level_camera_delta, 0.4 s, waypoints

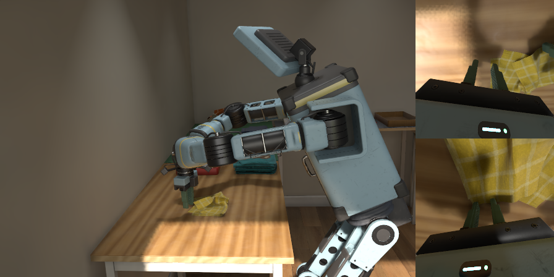R -112 637 1646, -1 100 0, 25 0 -97, 25. L -111 590 1474, 1 100 0, 42 -1 91, 30. Base. Camera 1430, -1 22 98, 100 6 0

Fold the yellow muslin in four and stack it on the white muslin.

R500502500500500500494 L500500500500501500500 B500500500
